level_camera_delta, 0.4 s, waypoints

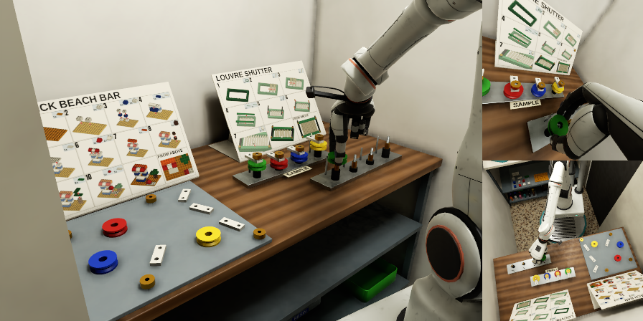R 268 414 962, 0 100 2, 17 -2 99, 46, tips 22 32 177, 34 100 178, 9 99 178, -14 60 80, -31 59 73. Base. Camera 1330, 0 41 91, 100 1 0

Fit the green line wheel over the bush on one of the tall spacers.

R500506500500499500485t500512498i500495499m500493498r500500500l501499501 B500500500
